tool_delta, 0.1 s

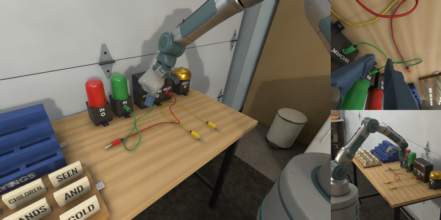R -56 368 617, -34 94 -7, -8 -11 -99, 29. Base. Camera 471, 2 55 84, 100 -4 0

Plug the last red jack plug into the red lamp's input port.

R476553523487504467500 B500500500
